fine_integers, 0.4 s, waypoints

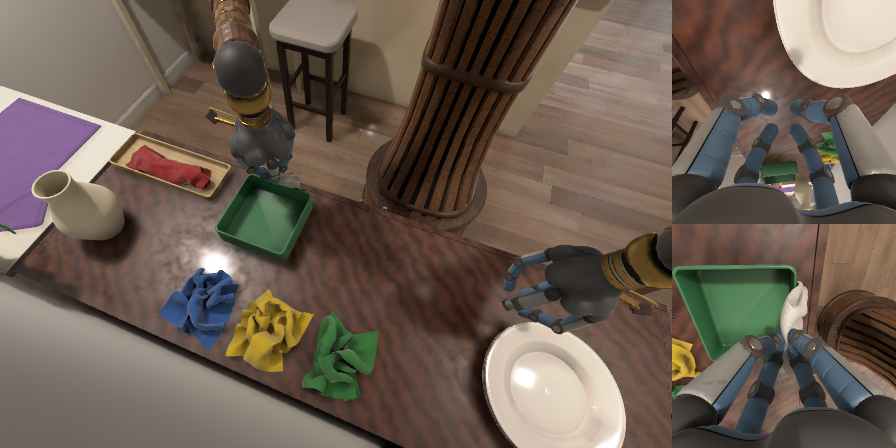R 657 -405 132, -4 0 -100, -70 72 3, 4, tips 0 -10 182, 14 3 185, 3 13 184, -10 -1 184. L 746 187 116, 9 -30 -95, 73 67 -14, 32, tips 0 26 179, 26 0 179, 0 -25 179, -26 0 179. Base. Camera 1036 -112 745, -44 -15 -88, -35 93 2
65689,-40453,13240,11696,-28737,-288,389,0,-1022,18205,1424,281,18465,329,1327,18406,-1037,-54,18390,74591,18719,11641,11508,26759,-3633,3152,0,2572,17889,2571,46,17880,-27,-2540,17893,-2598,-11,17862,0,0,0

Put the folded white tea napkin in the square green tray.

73036,-40569,8494,11663,-28627,-310,0,0,16,17612,-198,20,17673,-6,-240,17612,422,0,17655,74575,18704,11668,11502,26746,-3662,3190,0,2519,17871,2521,43,17867,-1,-2587,17875,-2565,-9,17859,-2,0,1
